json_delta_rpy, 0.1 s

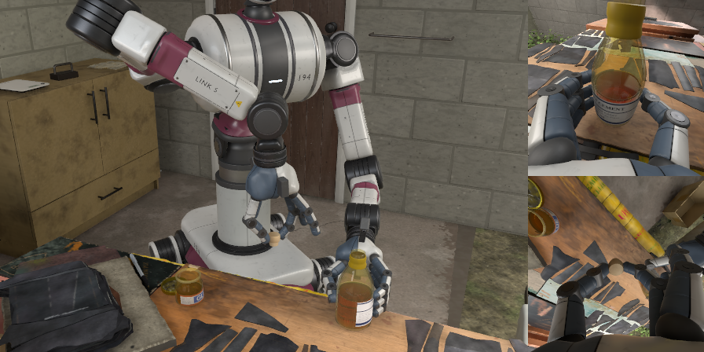R 539 -169 147, 0 5 -100, 4 100 5, 17, tips 0 -18 144, 23 78 145, 0 16 146, -23 78 145. L 667 -64 48, 76 -61 -22, -63 -78 0, 60, tips 0 40 145, 23 -37 147, 0 -37 146, -23 -38 147. Camera 1315 -582 625, -83 42 -38, 45 89 0

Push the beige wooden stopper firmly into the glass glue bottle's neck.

{"right": {"position": {"x": 14.5, "y": 11.1, "z": 13.0}, "rotation": {"roll": -0.1, "pitch": 0.1, "yaw": -0.8}, "grip": 0.01}, "left": {"position": {"x": 0.0, "y": 0.1, "z": 0.0}, "grip": 0.36}}
